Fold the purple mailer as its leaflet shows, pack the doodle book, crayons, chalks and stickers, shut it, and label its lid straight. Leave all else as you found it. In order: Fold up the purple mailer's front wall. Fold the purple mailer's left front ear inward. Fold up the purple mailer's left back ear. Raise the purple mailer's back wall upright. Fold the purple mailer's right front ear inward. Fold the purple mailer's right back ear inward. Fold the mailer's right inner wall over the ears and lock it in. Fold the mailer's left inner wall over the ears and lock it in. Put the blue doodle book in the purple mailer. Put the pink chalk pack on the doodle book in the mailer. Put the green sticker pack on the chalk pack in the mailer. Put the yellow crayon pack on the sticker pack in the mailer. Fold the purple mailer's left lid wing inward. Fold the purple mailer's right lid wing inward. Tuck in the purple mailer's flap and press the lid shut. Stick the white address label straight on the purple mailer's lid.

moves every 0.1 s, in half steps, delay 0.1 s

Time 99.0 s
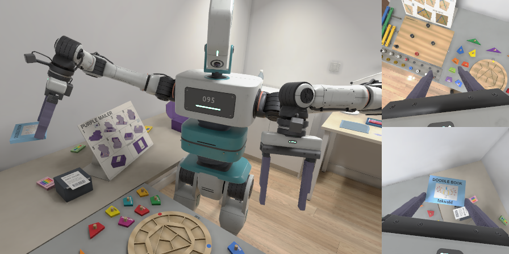C524 R382591428460590482458500591125e401555510 L556608365494595470402500519081e631553413

R500500502 B500500474
L498500500 B500500468
B500500463
B500500459
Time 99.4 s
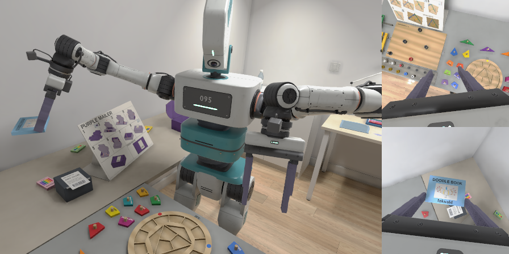C524 R376591442459590486467500594125e402555521 L544608364492595470404500527081e623552406

B500500454
B500500449
R500500502 B500500445
B500500442
